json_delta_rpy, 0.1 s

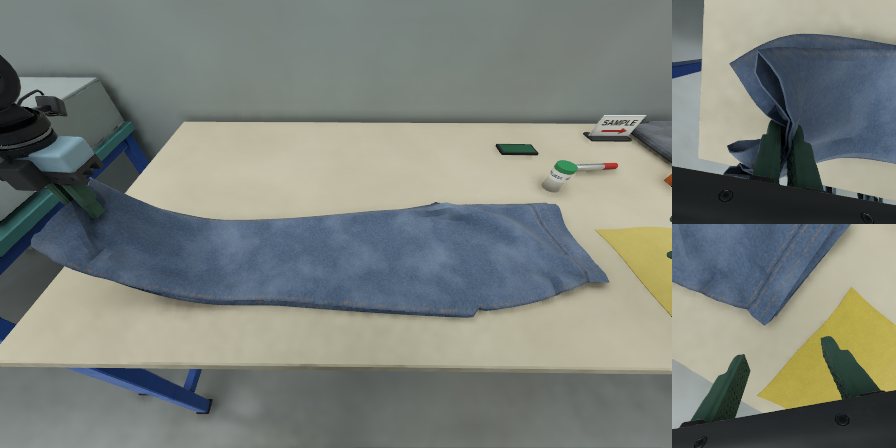R 461 -538 146, 17 -1 -98, 79 -59 14, 70. L 510 406 156, 0 5 -100, -1 -100 -5, 8. Base. Head 0 48. Camera 203 0 460, 67 0 -74, 0 -100 0

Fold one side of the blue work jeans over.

{"left": {"position": {"x": 0.5, "y": -11.1, "z": 11.0}, "rotation": {"roll": 2.5, "pitch": 0.0, "yaw": 0.0}, "grip": 0.05}}
